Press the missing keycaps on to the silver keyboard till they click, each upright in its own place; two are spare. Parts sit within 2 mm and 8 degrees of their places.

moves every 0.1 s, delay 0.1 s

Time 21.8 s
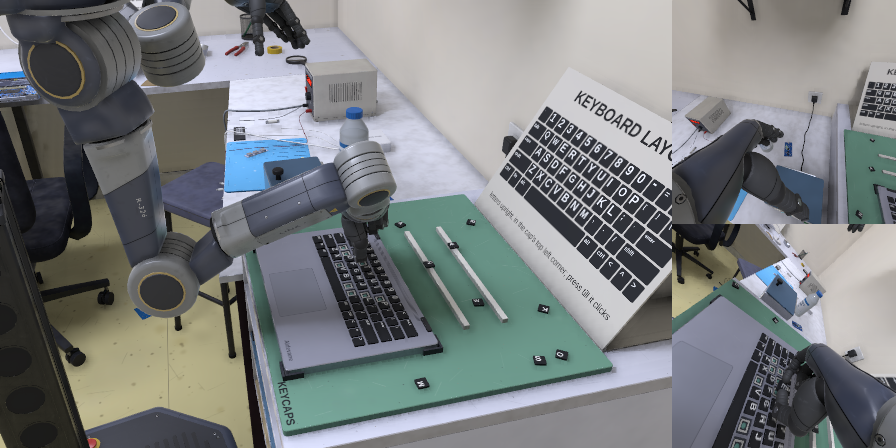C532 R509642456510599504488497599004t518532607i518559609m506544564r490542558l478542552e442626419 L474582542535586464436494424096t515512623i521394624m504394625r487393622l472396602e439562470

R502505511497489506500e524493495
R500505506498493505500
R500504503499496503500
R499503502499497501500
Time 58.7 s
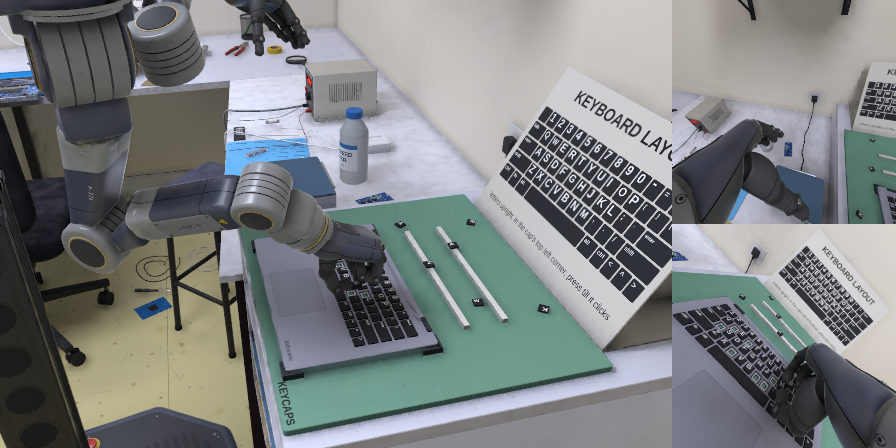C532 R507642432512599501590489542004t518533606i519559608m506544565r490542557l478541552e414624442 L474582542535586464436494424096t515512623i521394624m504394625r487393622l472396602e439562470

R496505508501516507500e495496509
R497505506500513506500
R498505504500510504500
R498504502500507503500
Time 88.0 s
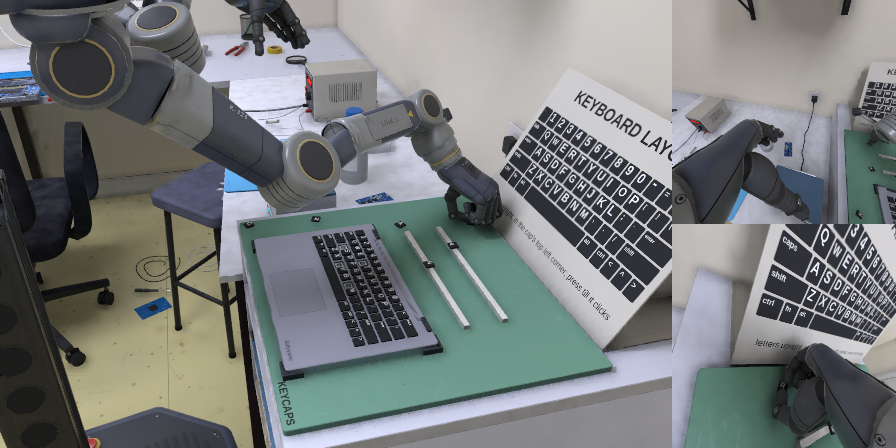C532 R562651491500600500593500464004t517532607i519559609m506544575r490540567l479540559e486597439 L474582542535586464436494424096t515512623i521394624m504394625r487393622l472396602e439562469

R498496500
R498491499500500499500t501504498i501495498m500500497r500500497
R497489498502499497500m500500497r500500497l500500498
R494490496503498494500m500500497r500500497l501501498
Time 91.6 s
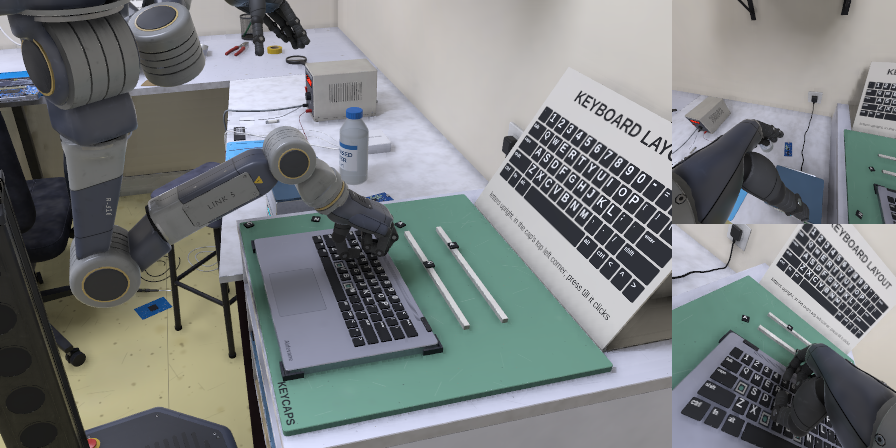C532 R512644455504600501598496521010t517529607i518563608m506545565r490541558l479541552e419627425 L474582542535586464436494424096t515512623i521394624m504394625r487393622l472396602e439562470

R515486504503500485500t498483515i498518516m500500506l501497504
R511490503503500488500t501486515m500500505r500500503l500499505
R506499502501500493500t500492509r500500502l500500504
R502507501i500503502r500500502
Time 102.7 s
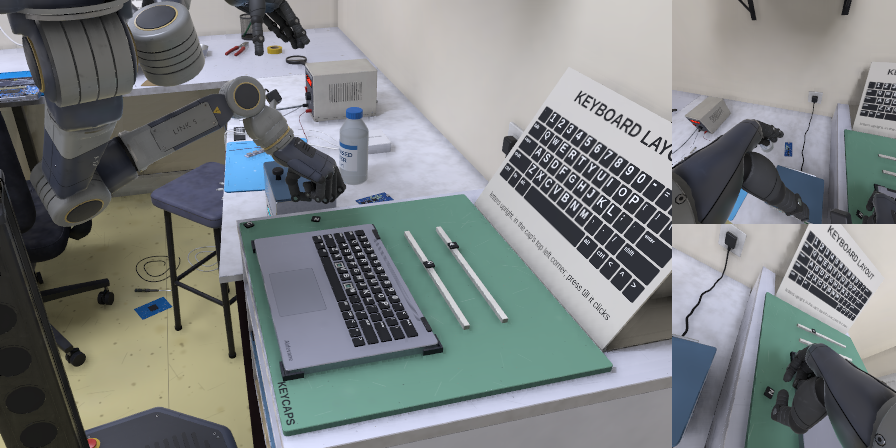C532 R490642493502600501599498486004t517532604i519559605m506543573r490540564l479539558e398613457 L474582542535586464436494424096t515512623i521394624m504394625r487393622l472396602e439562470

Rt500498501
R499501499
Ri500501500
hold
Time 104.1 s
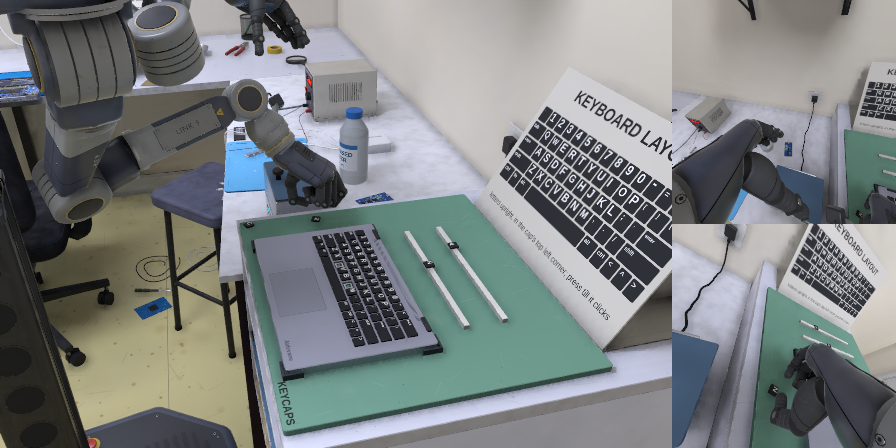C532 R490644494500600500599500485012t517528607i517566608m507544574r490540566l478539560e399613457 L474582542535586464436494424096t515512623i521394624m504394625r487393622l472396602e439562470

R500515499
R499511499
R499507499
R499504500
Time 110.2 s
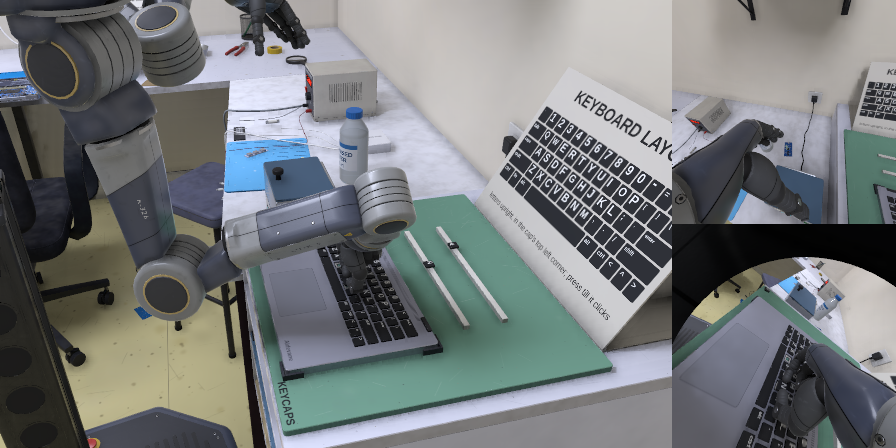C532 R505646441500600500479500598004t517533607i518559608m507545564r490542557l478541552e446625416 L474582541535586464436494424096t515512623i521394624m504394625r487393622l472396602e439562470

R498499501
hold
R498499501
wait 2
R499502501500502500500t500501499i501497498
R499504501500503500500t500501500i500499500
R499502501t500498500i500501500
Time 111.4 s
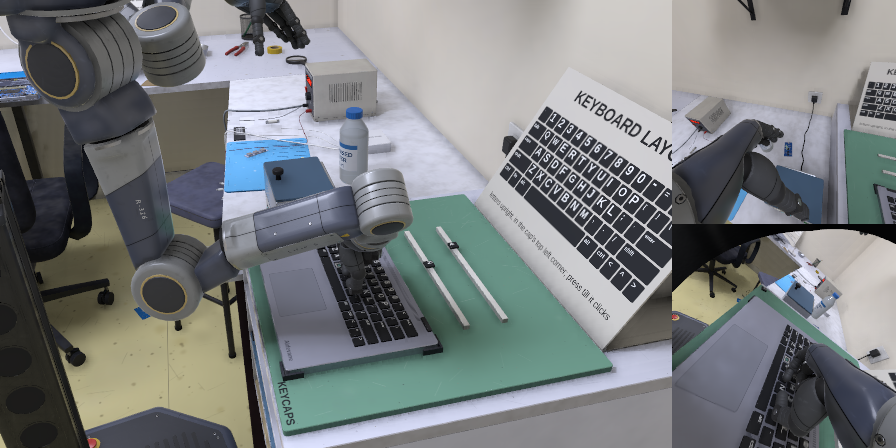C532 R505646442500600501481499598008t517530607i518562608m507545564r490542557l478541552e445625417 L474582541535586464436494424096t515512623i521394624m504394625r487393622l472396602e439562470

R494483517515500503500t498483511i498523514m500499507r501498504
R494486517515500502500t499483515i499516515m500500505r501498503l501498503
R495491514512500502500m500500503r500499503l501498503
R497500508t500494506i500503504m499500502r500500502l501499503
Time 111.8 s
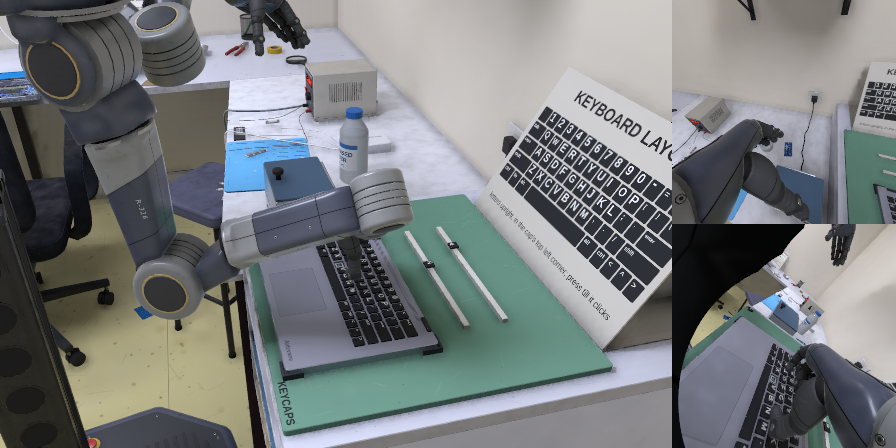C532 R503639448497598520482480596040t515510618i515587621m507543572r490540562l478540555e445625418 L474582541535586464436494424096t515512623i521394624m504394625r487393622l472396602e439562470

R498508503r500500502
R499510500501500500500m500500501r500500502l500500501
R499509500r500501502l500500501
R499513500t500499500
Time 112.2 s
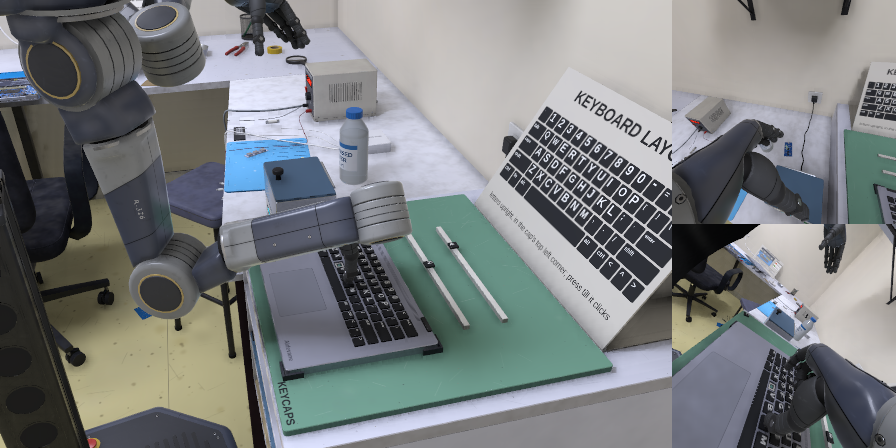C532 R503640450496597526482474595047t515505624i515590625m506543574r490539565l479538558e444626418 L474582541535586464436494424096t515512623i521394624m504394625r487393622l472396602e439562470

R499515501t500498500l500501501
R499515502501500501500t500497500
Rt500495501
R499514502
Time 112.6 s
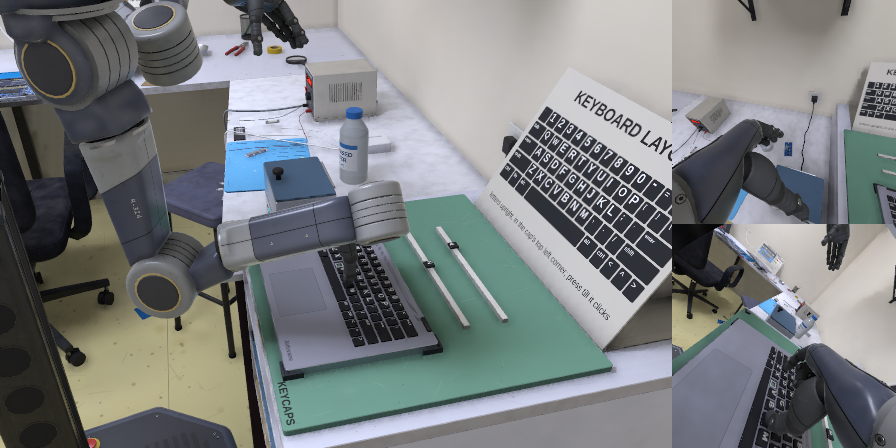C532 R503641450497597523482477596045t515507623i515590625m506543574r490540566l478539559e444625418 L473582542535586464435494424096t515512623i521394624m504394625r487393622l472396602e439562470

Rt499494501
R498513502t499496499i500497495
R498505502t500503493i501488482
R498497502t500509484i501489483
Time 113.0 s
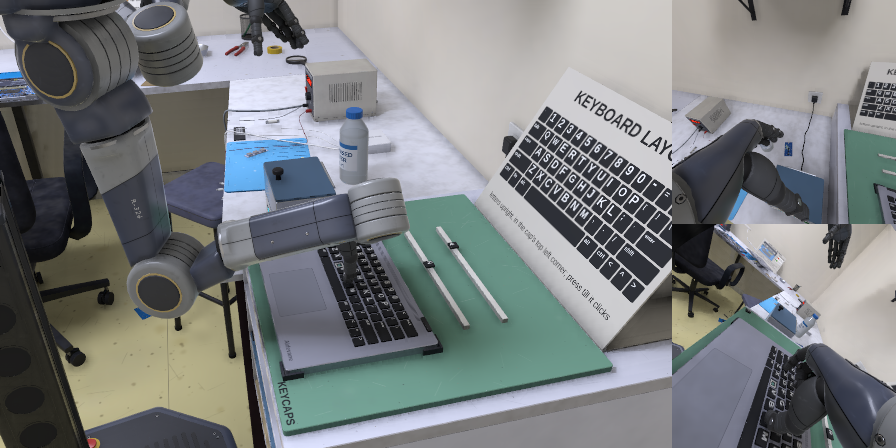C532 R503641450497597522482478596044t516507623i515589624m506543574r490540566l478539559e444626418 L473582542535586464436494424096t515512623i521394624m504394625r487393622l472396602e439562470

R497492503503503499500t501511485i501490488
R493489504500506495500t500510490i501490498
R486491509498509492500t501510496i501489500
R482494513497512491500t502511499i501495500
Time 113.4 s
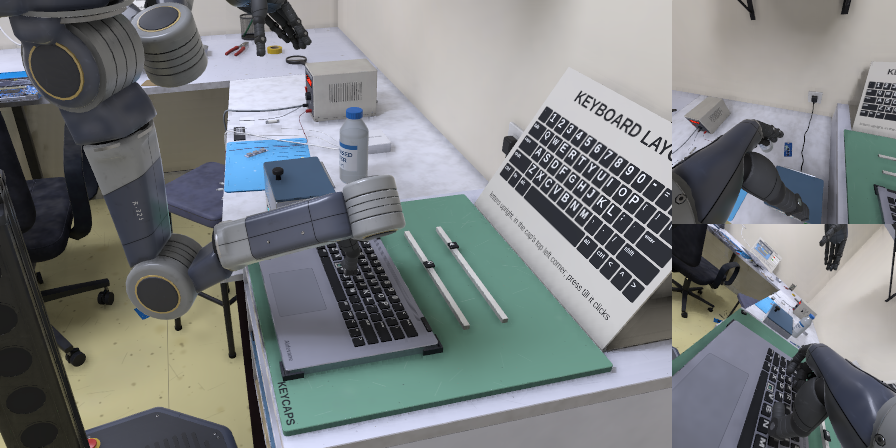C532 R502639451500597524486477596027t516517607i516574608m506543574r490540566l478539559e441626419 L474582542535586464436494424096t515512623i521394624m504394625r487393622l472396602e439562470

R480496517497514492500t500504500i500498499
R478497519498515493500t500505498i501493497m500500498r500500498l501500499
R476498521500516494500t500498500i500498500m499500500r499500500l501500500
R474498522501517497500t501501500m500500501
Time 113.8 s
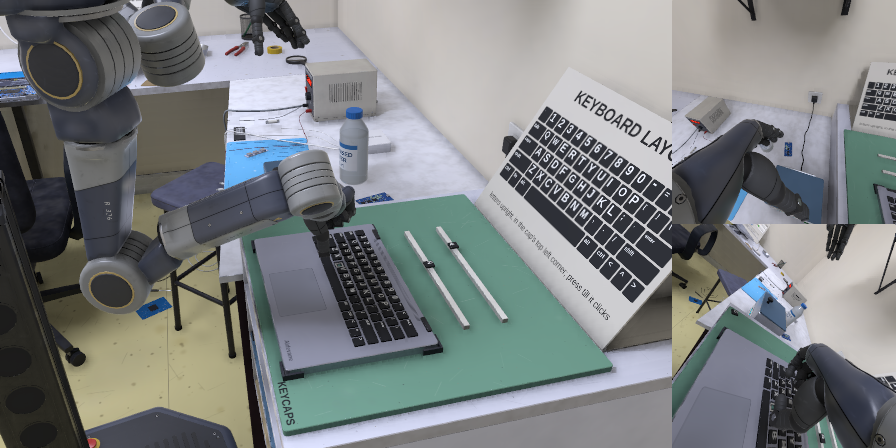C532 R495637457514597518501481598015t517526607i517568607m506543574r490540566l478539559e423627423 L474582542535586464436494424096t515512623i521394624m504394625r487393622l472396602e439562470

R473499523503517500500t500503500i500497500m500500501r499500500
R473500523504516503500t501511496i502490495m500500497r500500497l500500498e449482507
R474501523505516505500t500501500i500501500m500501500r501500500l500500501e454480500
R475502522505516506500i499505502m500500501l500500501e460481488
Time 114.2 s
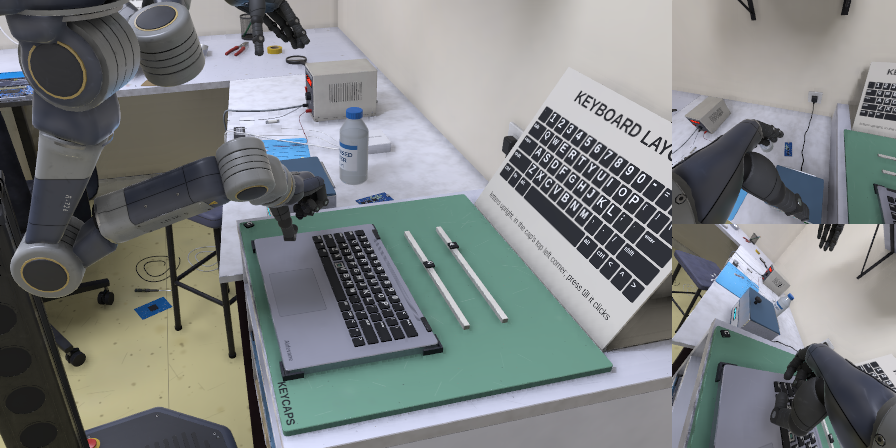C532 R483637468520597516528479594007t517530605i518561606m506543573r489540565l479539559e399622426 L474582542535586464436494424096t515512623i521394624m504394625r487393622l472396602e439562470

R475504522503516506500r500500502e467482484
R476504521502516507500e473482490
R477504521500515508500e482486492
R478505521498514508500e491493491
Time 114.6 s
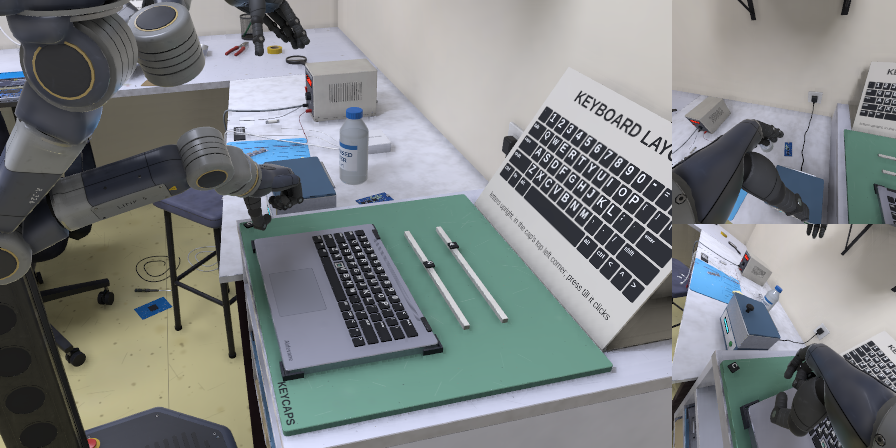C532 R472638477514598517552478582011t517528606i517566608m506543574r490540566l479539560e384613422 L474582542535586464436494424096t515512623i521394624m504394625r487393622l472396602e439562470

R479506520495514508500e498498495
R481507518494514508500e503502500
R486507514493513506500e508506501
R489507510494510504500e512509501
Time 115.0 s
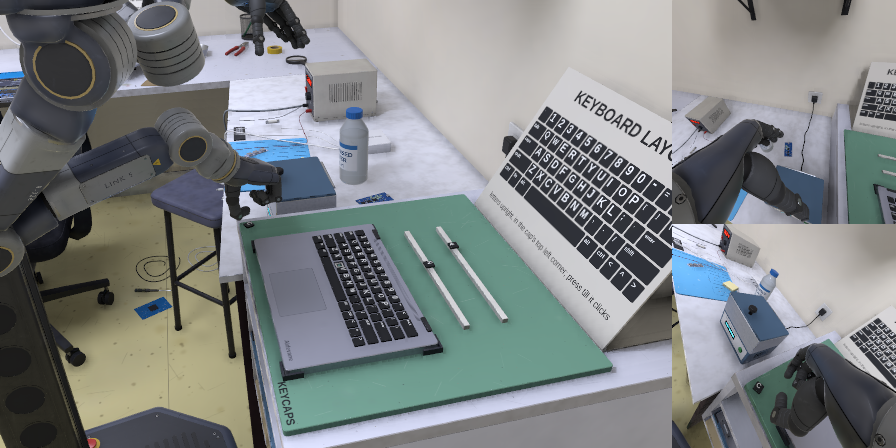C532 R464640485506599510569489572012t517528606i517566608m506543574r490540566l479539560e382612420 L474582542535586464436494424096t515512623i521394624m504394625r487393622l472396602e439562470

R493505506495507503500e509507502
R497504503497505502500
R498503501
hold
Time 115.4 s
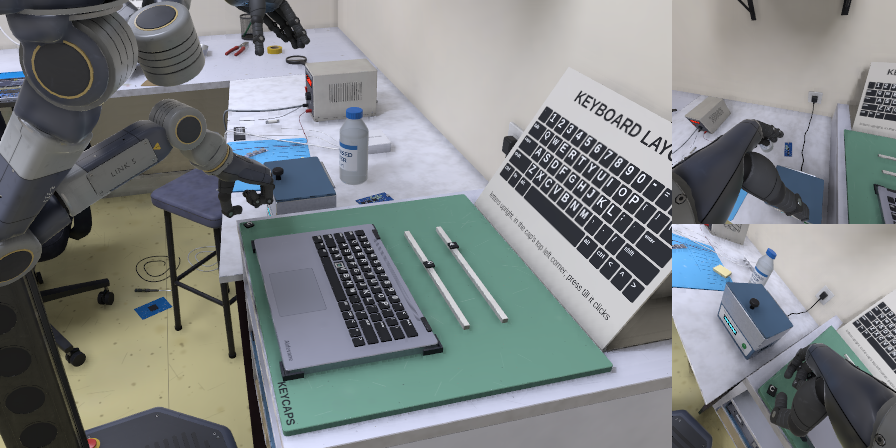C532 R460643489500600501579499562012t517528606i517566608m506543574r490540566l479539560e386614421 L474582542535586464436494424096t515512623i521394624m504394625r487393622l472396602e439562470

R499501499
hold
R499500500499500500500
hold
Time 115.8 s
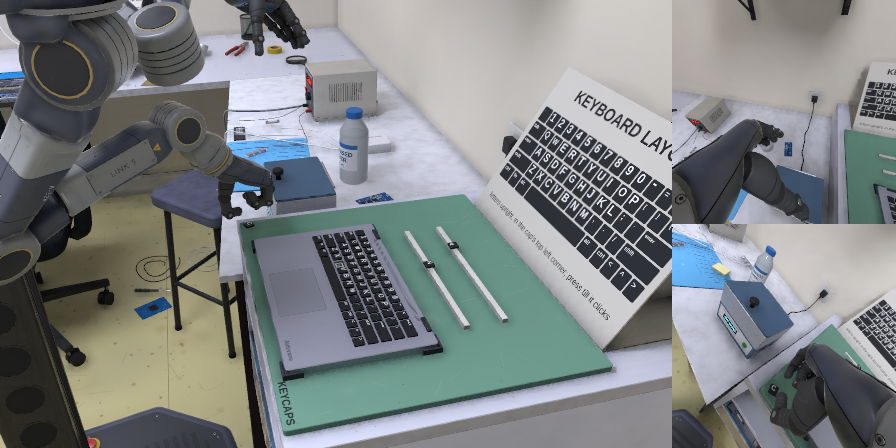C532 R460644489500600501579499561012t517528606i517566608m506543574r490540566l479539560e385614421 L474582542535586464436494424096t515512623i521394624m504394625r487393622l472396602e439562470

R499499500500500500500
R500501499
R500508500
R500514501
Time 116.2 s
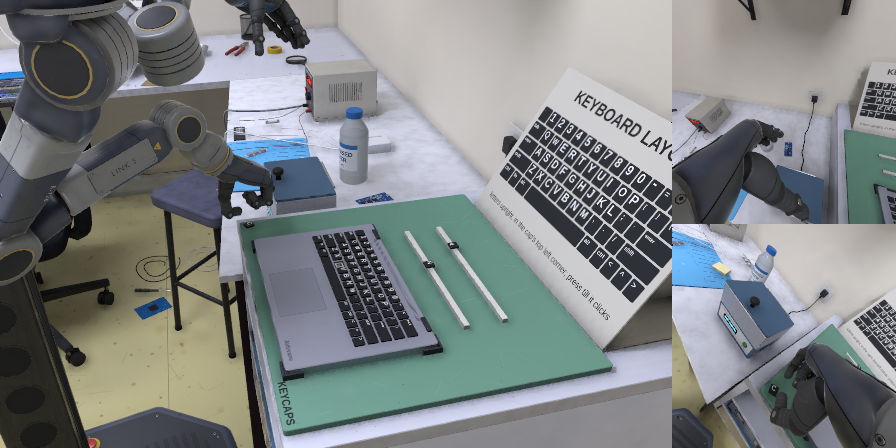C532 R460644489500600500579500561012t517528606i517566608m506543574r490540566l479539560e386614421 L474582542535586464436494424096t515512623i521394624m504394625r487393622l472396602e439562470

R499514501
R499511500
R499507500
R499504499
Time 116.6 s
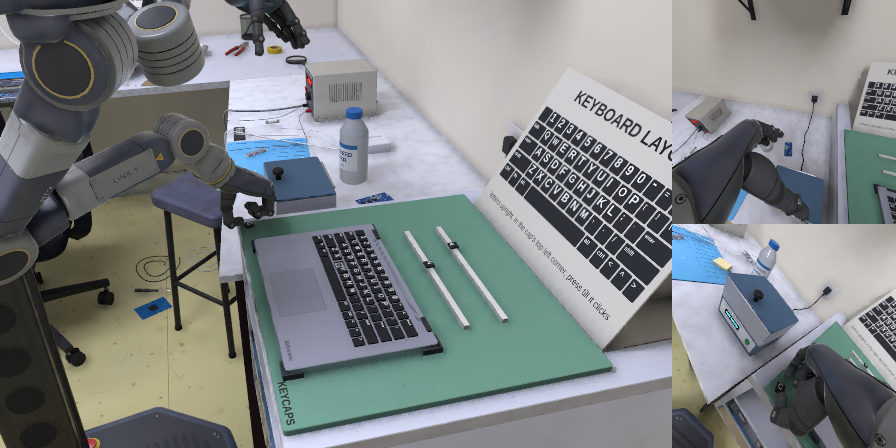C532 R460649489500600500579500561012t517528606i517566608m506543574r490540566l479539560e385614420 L474582542535586464436494424096t515512623i521394624m504394625r487393622l472396602e439562470

hold
hold
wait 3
R500500499
hold
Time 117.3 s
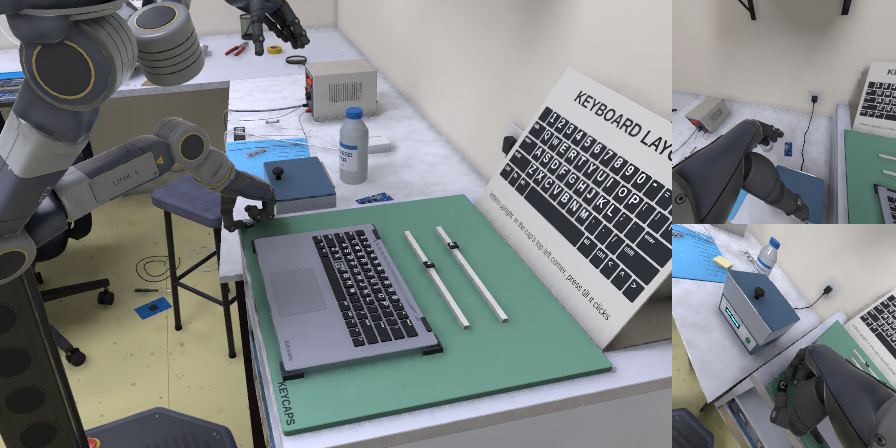C532 R460651489500600500579500561012t517528606i517566608m506543574r490540566l479539560e384614420 L474582542535586464436494424096t515512623i521394624m504394625r487393622l472396602e439562470

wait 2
Rt500505500i501495500
hold
Ri500495500
Ri500495500
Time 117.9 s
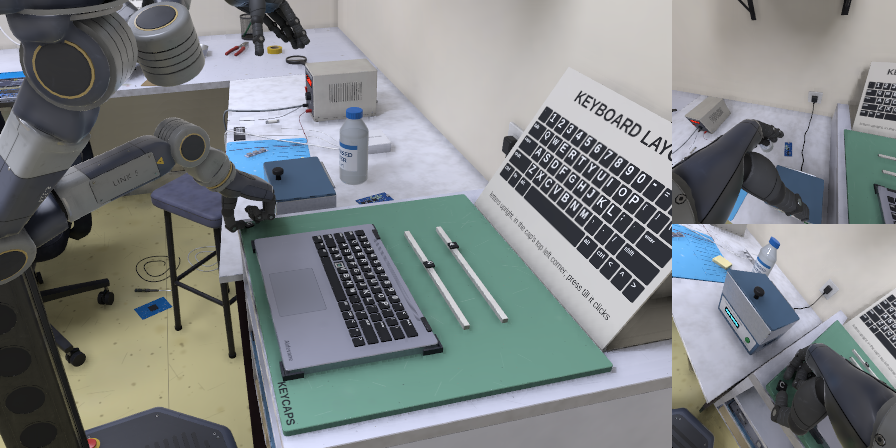C532 R460651489500600500579500561007t517531606i518563608m506543574r490540566l479539560e384614420 L474582542535586464436494424096t515512623i521394624m504394625r487393622l472396602e439562470

Rt500501500i500495500
Rt500501500i501495500
Rt500499499i500499499
Rt501502498i501497498m500500497r500500497l500500498
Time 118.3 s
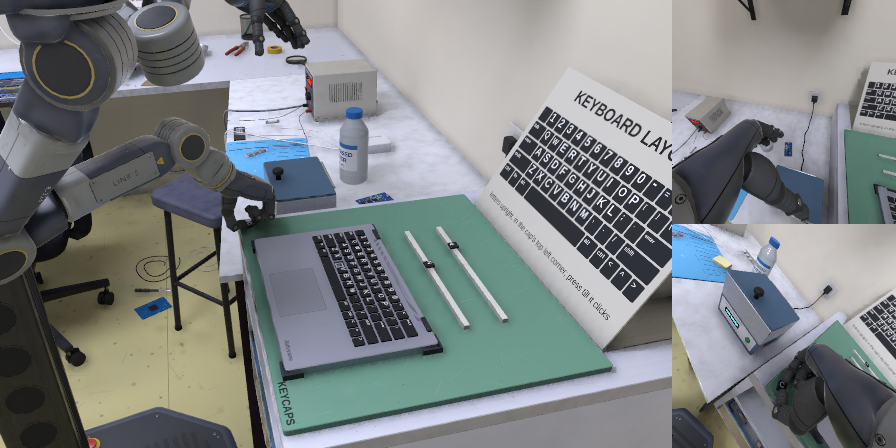C532 R460651489500600500579500561004t517532607i518559609m506543574r490540566l479539560e384614420 L474582542535586464436494424096t515512623i521394624m504394625r487393622l472396602e439562470

R499498500t501503498l501500497
R499494500t501504498i501496498m500500497r500500497
R501491498501501499500m500500497r500500497l501501497
R504490495504503498500m500500497r500500497
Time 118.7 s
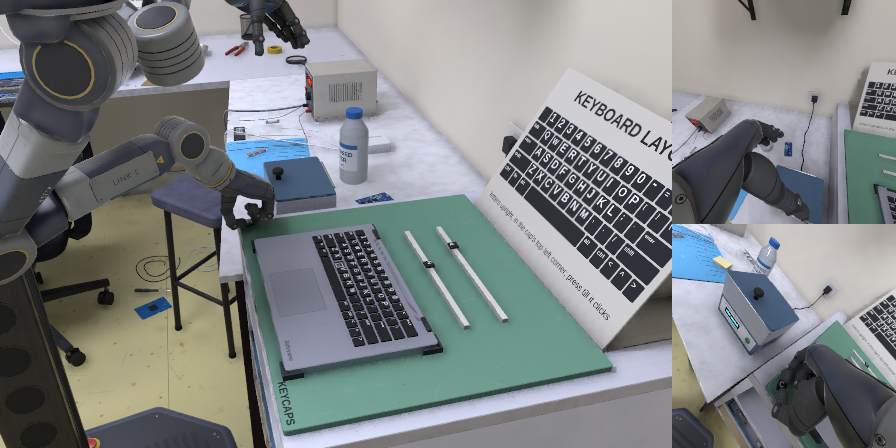C532 R460650489500600500579500561003t518533606i519559608m506543571r490540563l479539557e385614420 L474582542535586464436494424096t515512623i521394624m504394625r487393622l472396602e439562470

R509490489506505496500m500500497l500500498
R516490483508506495500m500500497r500500497l500500498
R523490477509508494500
R529491471507509493500t499503499m500500497r500501498l500501498
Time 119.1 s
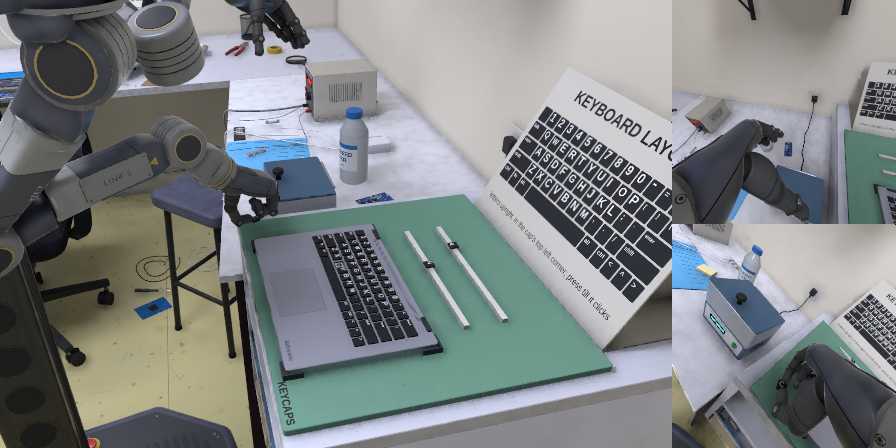C532 R465646485505600508583491556003t518533606i519559608m506543568r490540560l479540555e381611418 L474582542535586464435494424096t515512623i521394624m504394625r487393622l472396602e439562470

R532493469505510494500
R533494469502510495500
R534496470499510497500t500503498m500501499r500501499l500501499
R534498470498510500500
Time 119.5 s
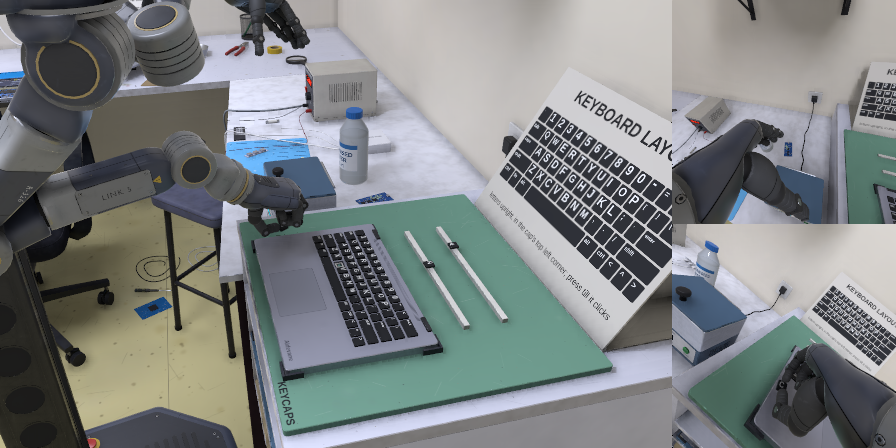C532 R479643472515598515588480542003t517533607i519559608m506544565r490541558l478541553e381611417 L474582542535586464435494424096t515512623i521394624m504394625r487393622l472396602e439562470

R533500471496510503500
R533502472494510507500
R528504477494509509500
R520504483495507509500
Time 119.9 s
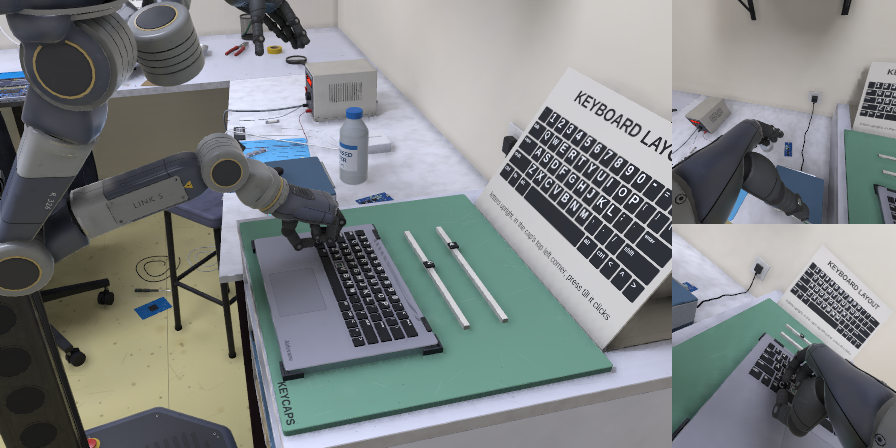C532 R495643459513599507595486529004t518533607i519559608m506544564r490541557l478542552e395620421 L474582542535586464436494424096t515512623i521394624m504394625r487393622l472396602e439562470

R512504489496505508500
R506504494497503505500
R502504498498501503500
R500503500
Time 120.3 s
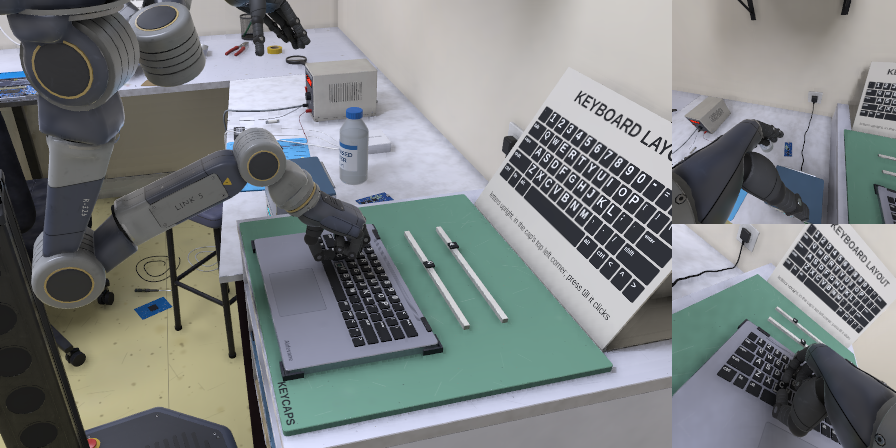C532 R501645454501600501598499522004t518533607i519559608m506544564r490541557l478542552e408625422 L474582542535586464436494424096t515512623i521394624m504394625r487393622l472396602e439562470

R499501501500500500500
hold
hold
R499500500
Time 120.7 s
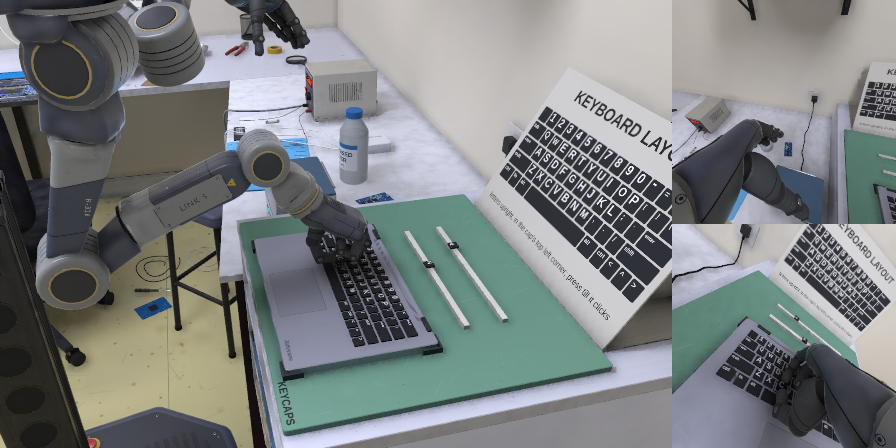C532 R501646454500600500598500522004t518533607i519559608m506544564r490541557l478542552e409625422 L474582542535586464436494424096t515512623i521394624m504394625r487393622l472396602e439562470

hold
R499501500t500502499i500498499
R499503500500501500500t499500500i500499500
R499503499t500498500i500502500
Rt500496501i500503500
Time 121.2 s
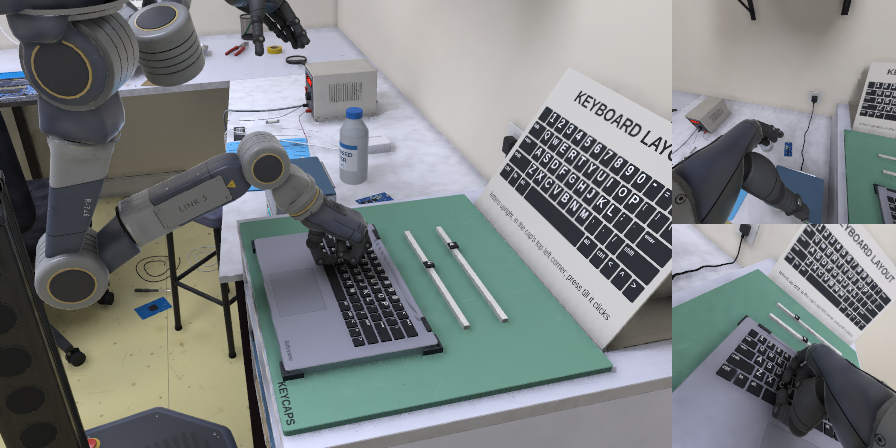C532 R501647453500600500598500521004t517533607i518559608m506544564r490541557l478542552e409625422 L474582542535586464436494424096t515512623i521394624m504394625r487393622l472396602e439562470

R500495500500500498500t500495500i499505500
R503488502501500496500t500492500i499509500m500499503r500500502l500500501
R507483503502500493500t499486500i498516499m500499506r500498503l500498504
R514481504503500487500t497485509i497521510m500500506r500499506l500499503
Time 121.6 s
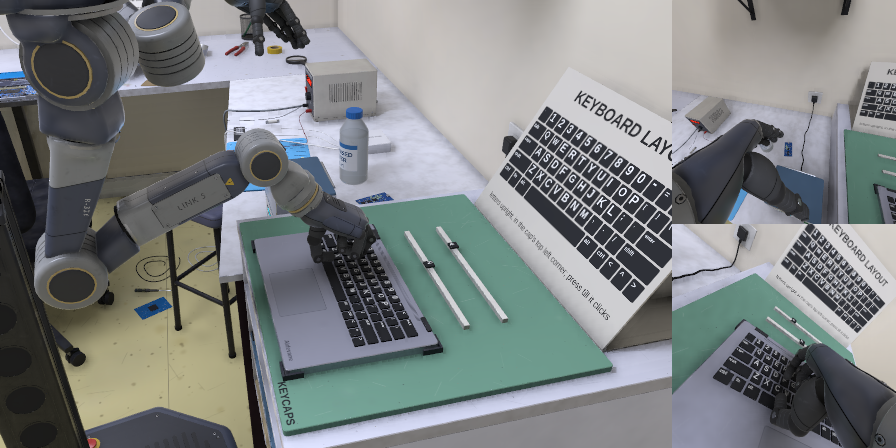C532 R502645454503600501598497521012t517527607i518564608m506544565r490541558l478542552e408625422 L474582542535586464436494424096t515512623i521394624m504394625r487393622l472396602e439562470

R516484505503500485500t498483515i498518516m500500506l501498505
R513489504503500486500t501488514m500500504r500500504l501499504
R508496503502500490500t500493508i500504506m500500503
R503504501i500502502r500500502
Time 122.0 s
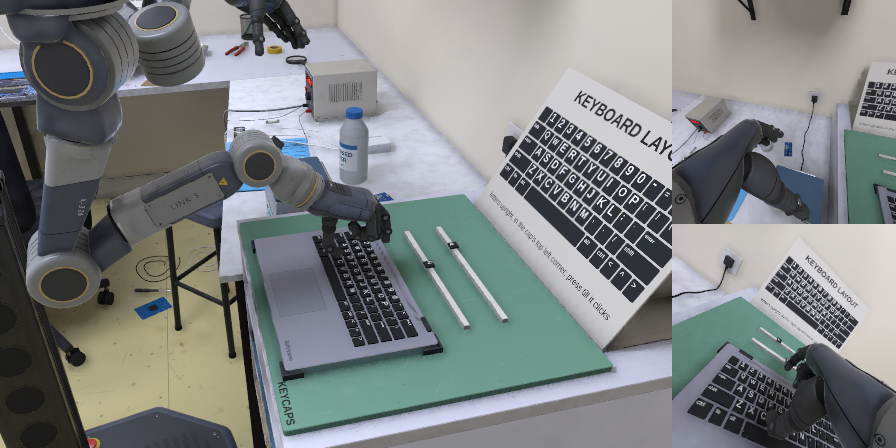C532 R510638456524597505595476520044t516506622i515588624m506543573r490540564l479539558e406624422 L474582542535586464436494424096t515512623i521394624m504394625r487393622l472396602e439562470

R500509500t499499501m500500501l500500501
R499510500t499498500i500501500
R499511500t500498500
R499515500
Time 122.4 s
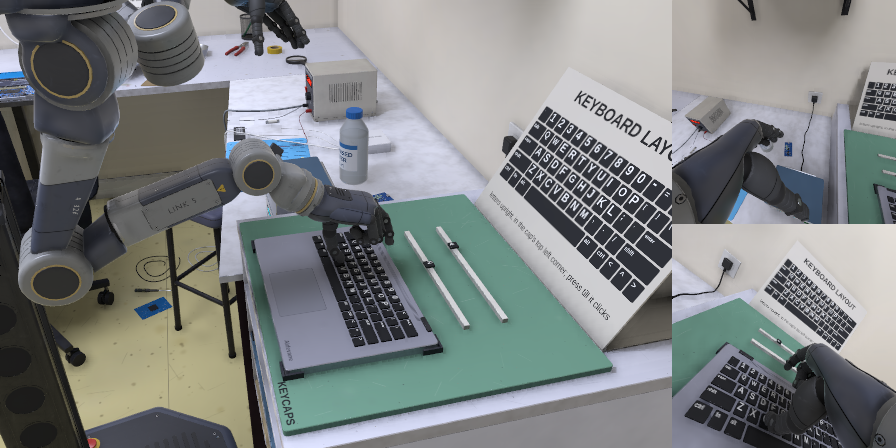C532 R511640456526596506594473520045t515506623i515589625m506543574r490540566l479539560e404623422 L474582542535586464436494424096t515512623i521394624m504394625r487393622l472396602e439562470

R500516499
Rt500496501
Rt500495501
Rt500493501
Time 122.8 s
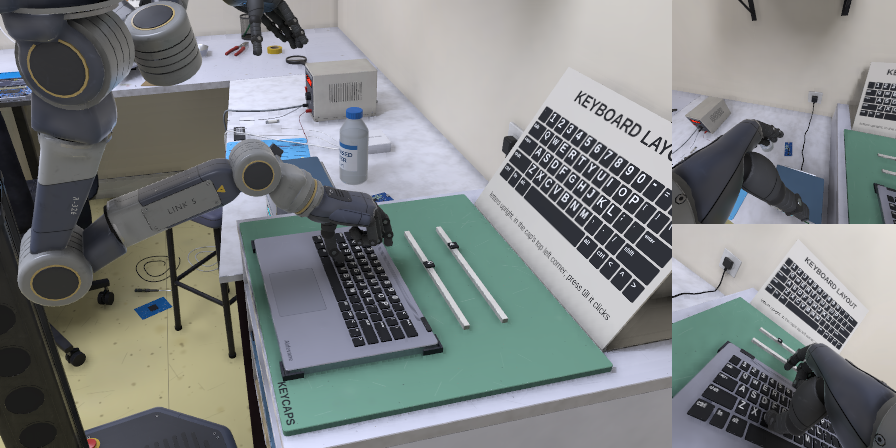C532 R510640456525597506595474520044t515508623i515590624m506543574r490540566l479539560e404624422 L473582542535586464435494424096t515512623i521394624m504394625r487393622l472396602e439562470

hold
R500511499t500492501
R500502499
R499494497t500491500
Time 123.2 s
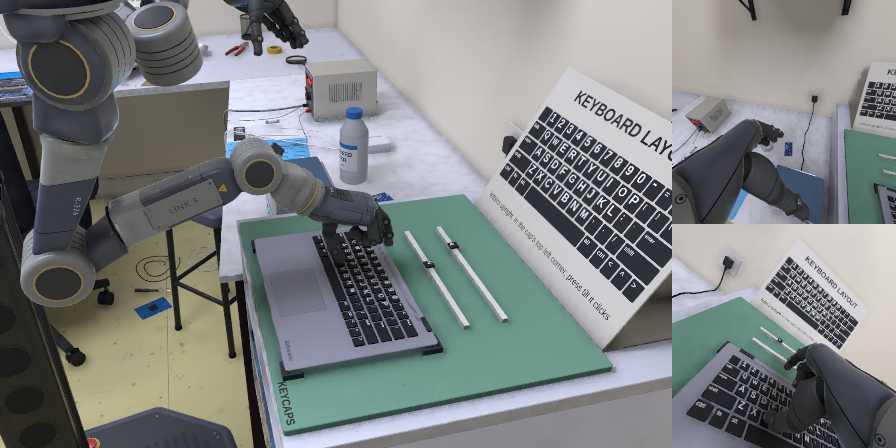C532 R510640456524597506595475520044t516507624i515590624m506543574r490540566l479539560e405624422 L473582542535586464436494424096t515512623i521394624m504394625r487393622l472396602e439562470

R495486492500498497500t499491499
R490478485500496497500t499499499
R485474478499495498500t500503500
R484474472498494499500t500505500e494498509
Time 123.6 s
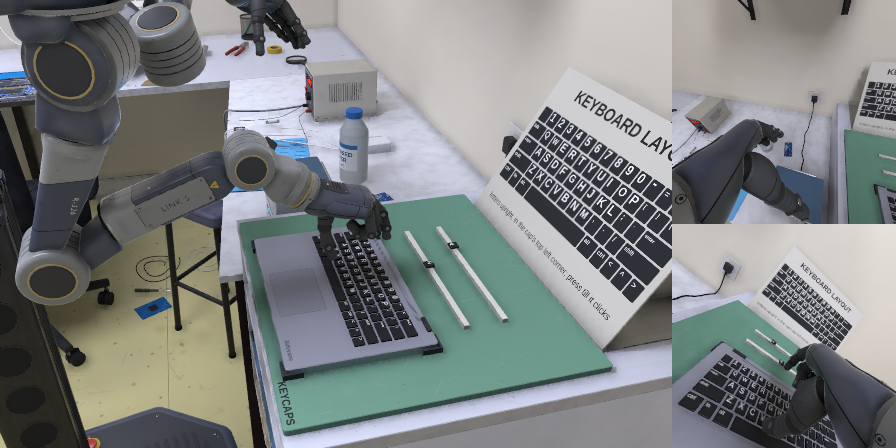C532 R509635453526596506594474523052t515499624i515590624m506543574r490540566l479539560e403623423 L474582542535586464436494424096t515512623i521394624m504394625r487393622l472396602e439562470

R483476469497493501500e500500510
R484479470496494502500e507502508
R486484473496494503500e511503506
R489491479497495503500
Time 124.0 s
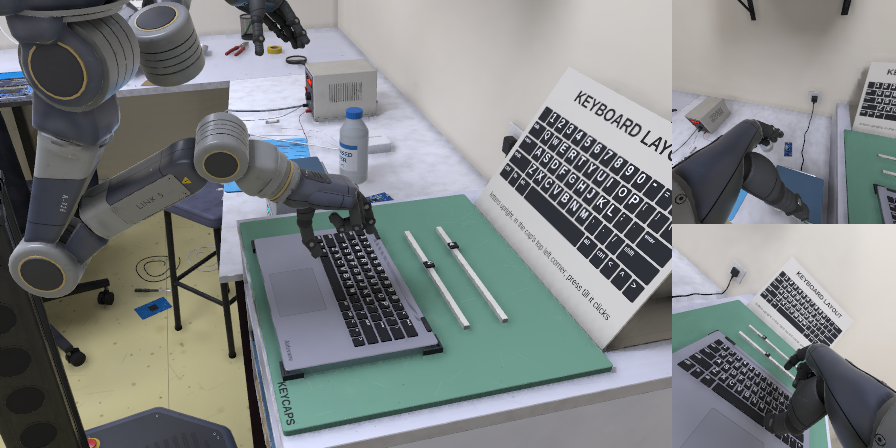C532 R501624438524597504591476534048t515504624i515590624m506543574r490540566l479539560e401623426 L474582542535586464435494424096t515512623i521394624m504394625r487393622l472396602e439562470

R491497486499496502500
R494501492
R497502497
R499502499
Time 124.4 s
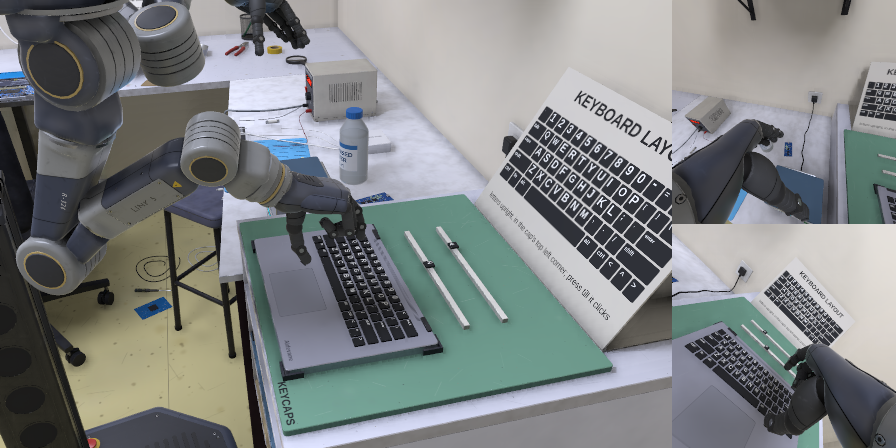C532 R499623432522597503590478538047t515504624i515590624m506543574r490540566l479539560e404623428 L474582542535586464436494424096t515512623i521394624m504394625r487393622l472396602e439562470

hold
hold
hold
hold
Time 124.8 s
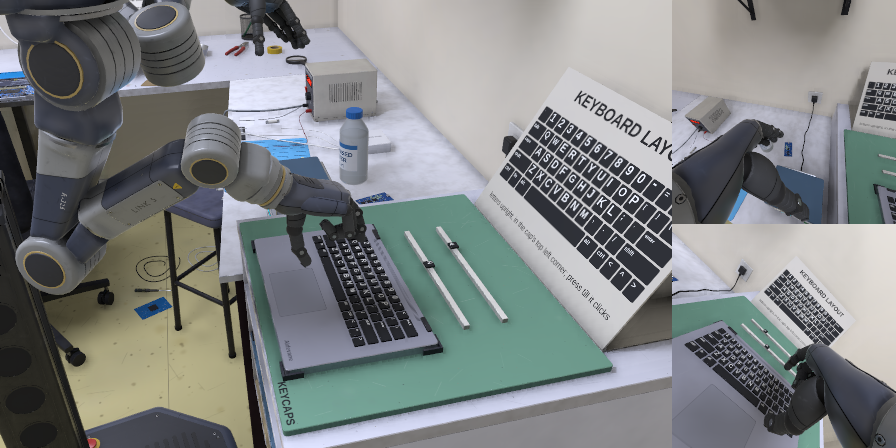C532 R499623432522598503590479538047t515504624i515590624m506543574r490540566l479539560e403623428 L474582542535586464436494424096t515512623i521394624m504394625r487393622l472396602e439562470

hold
hold
hold
hold
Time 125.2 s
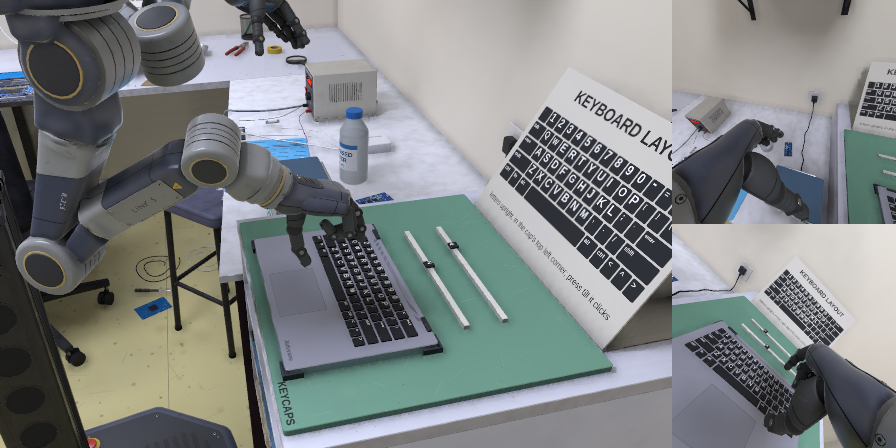C532 R499623432522598503590479538047t515504624i515590624m506543574r490540566l479539560e403623428 L474582542535586464436494424096t515512623i521394624m504394625r487393622l472396602e439562470

done
